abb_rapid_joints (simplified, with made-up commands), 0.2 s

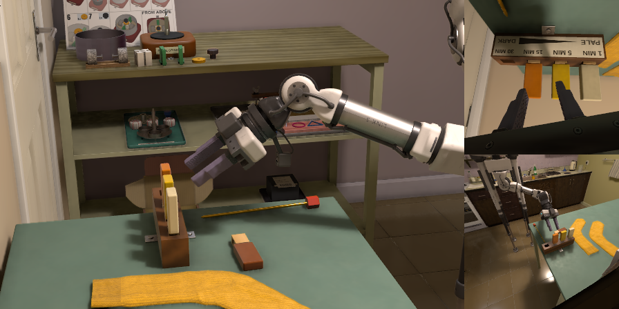R joints -77 67 76 107 129 58 -39, 858 204 964, 81 -4 -58, -11 97 -22, 44. Torso joints 643. Base. Camera 984 1383 1445, -15 -92 -36, -99 17 -2
MoveAbsJ [-77.3,67.0,76.3,106.6,128.7,57.8,-38.9], v10, fine, tool0;
g_MoveTo 43.8;
Set_torso [642.5];
Set_base [0.0,0.0,0.0];

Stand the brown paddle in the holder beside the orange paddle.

MoveAbsJ [-76.7,68.1,71.9,101.4,116.4,65.2,-44.1], v150, fine, tool0;
g_MoveTo 58.7;
Set_base [0.3,0.2,0.0];
